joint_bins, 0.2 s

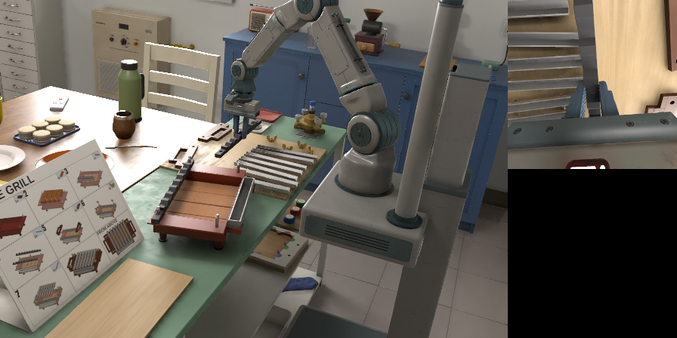R joints 23 35 1 106 -1 39 68, 523 -182 102, 0 0 -100, 100 3 0, 19. Torso joints 501. Base. Camera -164 1429 802, 33 -84 -43, -92 -39 7

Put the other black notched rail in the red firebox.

116 110 129 144 128 130 136 0 128 128 128 128
